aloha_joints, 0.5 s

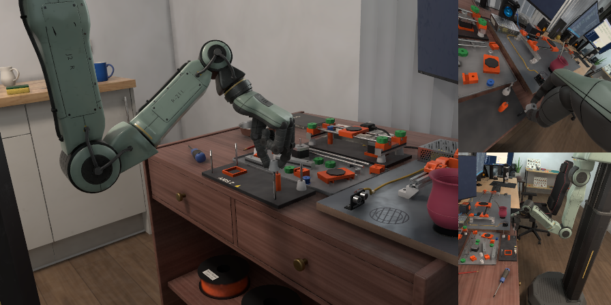R joints 1 -5 131 -31 -102 42, 464 -96 108, -1 -1 -100, 56 -83 0, 5, tips 19 39 148, 21 72 150, 8 54 76, -14 51 67. Torso joints 605. Base. Camera -92 -809 412, 50 81 -30, 84 -54 -6
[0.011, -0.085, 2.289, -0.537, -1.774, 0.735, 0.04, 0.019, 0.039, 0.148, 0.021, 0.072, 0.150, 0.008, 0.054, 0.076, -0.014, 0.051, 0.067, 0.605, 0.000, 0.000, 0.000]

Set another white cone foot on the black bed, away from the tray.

[0.009, -0.102, 2.267, -0.533, -1.740, 0.757, 0.00, 0.021, 0.054, 0.144, 0.024, 0.057, 0.145, 0.008, 0.054, 0.076, -0.013, 0.051, 0.068, 0.605, 0.000, 0.000, 0.000]
